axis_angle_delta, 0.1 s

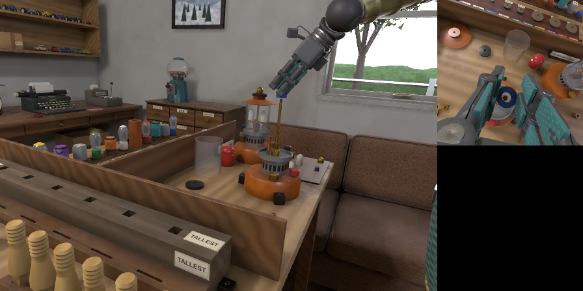R 602 -33 312, 58 15 -80, 26 -97 0, 27. Camera 170 702 358, 64 -72 -27, -73 -68 5

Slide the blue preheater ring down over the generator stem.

position: 0.0 0.0 -0.8; gripper: 0.0
